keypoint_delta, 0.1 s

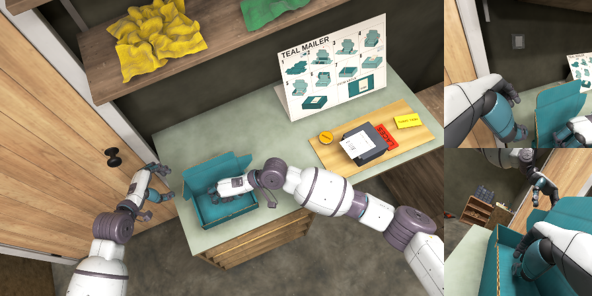R -178 1172 342, -44 89 -7, -90 -44 -2, 11, tips 21 43 152, 30 74 154, 6 74 155. L -332 994 354, 45 85 28, 24 19 -95, 58, tips 21 -19 153, 30 -97 155, 6 -97 155. Base. Camera 1200, -13 90 42, 99 15 0

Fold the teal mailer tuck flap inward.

R501521503535516500469485499t493463503i500500500m500500500 L546481542478513493462516499t500500500i500500500m500500500 B500500500
